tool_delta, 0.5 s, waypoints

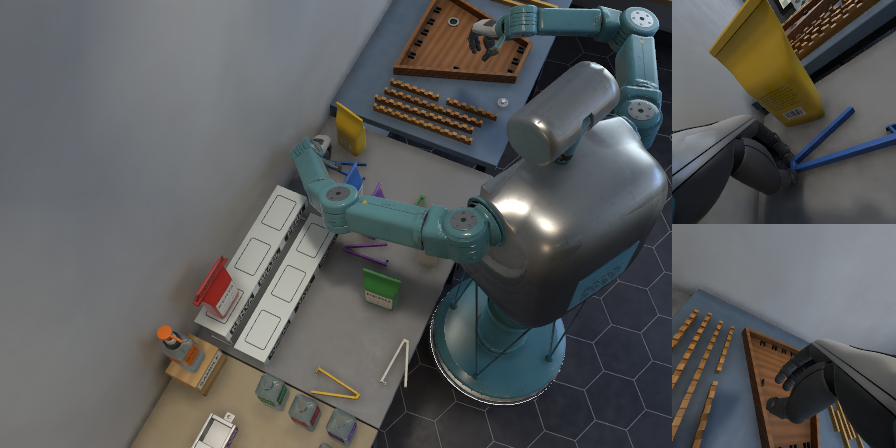R 317 1402 1235, 0 100 0, -54 0 84, 22, tips 15 28 124, 21 65 125, 4 65 125. L -134 1625 1036, 3 100 -1, -15 -1 -99, 5, tips 13 -35 124, 22 -59 126, 5 -51 123. Base. Camera 1641, -6 89 45, 100 6 0

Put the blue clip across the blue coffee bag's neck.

R500500500t500500500i500499500m500500500 L502519461500500500495t504485495i498514494m500501500 B500500500
